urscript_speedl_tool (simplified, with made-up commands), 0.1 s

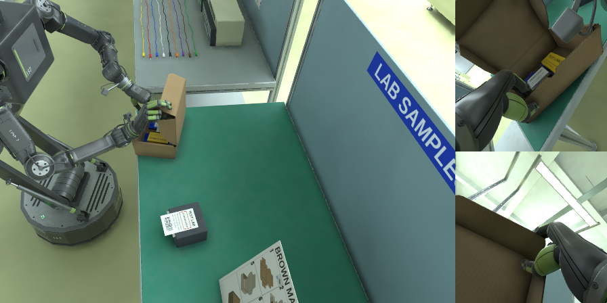R -135 881 907, 99 -6 16, -6 -100 0, 32, tips 15 24 124, 24 72 125, 6 70 125, -10 41 63, -21 40 57. L -261 1066 1073, 21 97 -7, -92 22 33, 0, tips 18 -36 123, 23 -49 125, 6 -45 122, -10 -42 56, -22 -41 51. Base. Camera 1117, 7 77 64, 100 -10 0

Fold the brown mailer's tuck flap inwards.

right: speedl(in_tool([0.021, -0.058, -0.090, 0.28, 0.01, 0.03]), a=5)
right: rq_move(136)
right: set_thumb([0.000, -0.050, 0.000])
right: set_index([0.000, 0.058, -0.003])
right: set_middle([0.000, 0.045, -0.001])
right: set_ring([0.000, 0.000, 0.000])
right: set_little([0.000, 0.000, 0.000])
left: speedl(in_tool([0.000, 0.000, 0.000, 0.00, 0.00, 0.00]), a=5)
left: rq_move(255)
left: set_thumb([0.000, 0.000, 0.000])
left: set_index([0.000, 0.000, 0.000])
left: set_middle([0.000, 0.000, 0.000])
left: set_ring([0.000, 0.000, 0.000])
left: set_little([0.000, 0.000, 0.000])
set_base([0.000, 0.000, 0.00])
